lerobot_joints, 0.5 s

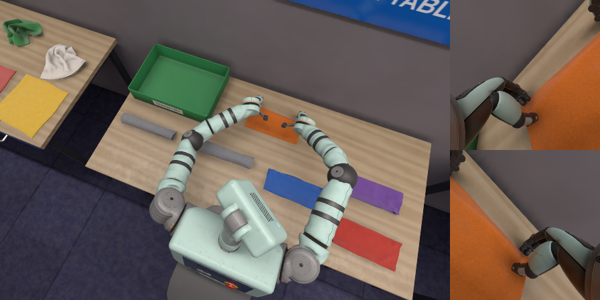R joints 113 35 -119 66 89 -42 83, 719 -109 15, 4 0 -100, 100 0 4, 26, tips 13 20 104, 17 59 106, 3 59 105. L joints 78 29 -45 64 57 -81 68, 723 101 15, 4 0 -100, -100 1 -4, 26, tips 13 -20 104, 18 -59 105, 3 -59 105. Torso joints 154. Base. Camera 83 13 1122, 32 13 -94, 38 -93 0
{"right_j1.pos": 112.6, "right_j2.pos": 35.4, "right_j3.pos": -118.7, "right_j4.pos": 66.1, "right_j5.pos": 88.7, "right_j6.pos": -41.6, "right_j7.pos": 83.4, "right_grip.pos": 33, "right_thumb_x.pos": 12.6, "right_thumb_y.pos": 19.8, "right_thumb_z.pos": 104.3, "right_index_x.pos": 17.4, "right_index_y.pos": 58.6, "right_index_z.pos": 105.5, "right_middle_x.pos": 3.2, "right_middle_y.pos": 58.9, "right_middle_z.pos": 105.2, "left_j1.pos": 77.6, "left_j2.pos": 28.6, "left_j3.pos": -45.3, "left_j4.pos": 63.6, "left_j5.pos": 57.4, "left_j6.pos": -80.9, "left_j7.pos": 67.7, "left_grip.pos": 32, "left_thumb_x.pos": 12.6, "left_thumb_y.pos": -20.3, "left_thumb_z.pos": 104.4, "left_index_x.pos": 17.9, "left_index_y.pos": -58.6, "left_index_z.pos": 105.5, "left_middle_x.pos": 3.3, "left_middle_y.pos": -58.6, "left_middle_z.pos": 104.8, "t1.pos": 154.2, "forward.pos": 0.0, "left.pos": 0.0, "turn_left.pos": 0.0}

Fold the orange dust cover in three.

{"right_j1.pos": 112.2, "right_j2.pos": 35.2, "right_j3.pos": -118.6, "right_j4.pos": 65.6, "right_j5.pos": 88.5, "right_j6.pos": -41.4, "right_j7.pos": 83.4, "right_grip.pos": 25, "right_thumb_x.pos": 12.8, "right_thumb_y.pos": 23.5, "right_thumb_z.pos": 105.1, "right_index_x.pos": 17.4, "right_index_y.pos": 53.6, "right_index_z.pos": 105.5, "right_middle_x.pos": 3.2, "right_middle_y.pos": 54.9, "right_middle_z.pos": 105.2, "left_j1.pos": 77.5, "left_j2.pos": 28.3, "left_j3.pos": -45.5, "left_j4.pos": 63.0, "left_j5.pos": 57.0, "left_j6.pos": -80.2, "left_j7.pos": 67.4, "left_grip.pos": 26, "left_thumb_x.pos": 12.2, "left_thumb_y.pos": -24.1, "left_thumb_z.pos": 105.0, "left_index_x.pos": 17.9, "left_index_y.pos": -54.1, "left_index_z.pos": 105.5, "left_middle_x.pos": 3.3, "left_middle_y.pos": -55.6, "left_middle_z.pos": 105.8, "t1.pos": 154.0, "forward.pos": 0.0, "left.pos": 0.2, "turn_left.pos": 0.0}
